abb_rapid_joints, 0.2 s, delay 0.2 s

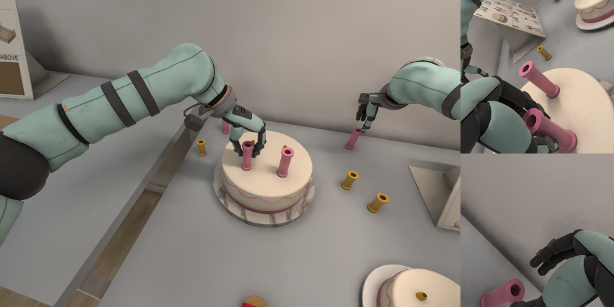R joints 102 65 -84 59 95 -61 56, 761 -383 95, 0 0 -100, 97 -26 0, 44, tips 13 11 104, 18 67 105, 4 67 105. L joints 102 37 -61 74 130 -80 -10, 597 -40 139, -5 -3 -100, -3 100 -3, 12, tips 12 -23 104, 18 -51 105, 3 -46 105. Torso joints 94. Base. Head 0 25. Camera 269 -1 467, 70 0 -71, 0 -100 0
T_ROB_R: MoveAbsJ [101.7,65.3,-84.2,58.7,95.3,-61.1,55.5], vmax, fine, tool0;
T_ROB_R: g_MoveTo 43.9;
T_ROB_R: Set_thumb [12.5,10.8,104.3];
T_ROB_R: Set_index [18.1,67.4,105.4];
T_ROB_R: Set_middle [3.5,67.1,104.8];
T_ROB_L: MoveAbsJ [101.9,37.1,-60.9,73.8,129.6,-79.9,-9.7], vmax, fine, tool0;
T_ROB_L: g_MoveTo 12.5;
T_ROB_L: Set_thumb [12.3,-23.3,104.2];
T_ROB_L: Set_index [18.2,-50.6,105.4];
T_ROB_L: Set_middle [3.3,-46.1,104.9];
Set_torso [94.3];
Set_base [0.0,0.0,0.0];
Set_head [0.1,25.0];

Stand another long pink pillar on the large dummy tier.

T_ROB_R: MoveAbsJ [101.2,65.2,-84.3,58.9,94.8,-60.5,55.8], vmax, fine, tool0;
T_ROB_R: g_MoveTo 35.0;
T_ROB_R: Set_thumb [12.5,15.8,104.3];
T_ROB_R: Set_index [18.1,62.4,105.4];
T_ROB_R: Set_middle [3.5,63.1,104.8];
T_ROB_L: g_MoveTo 0.0;
T_ROB_L: Set_thumb [12.8,-27.3,103.2];
T_ROB_L: Set_index [18.1,-47.5,104.3];
T_ROB_L: Set_middle [3.0,-44.9,104.5];
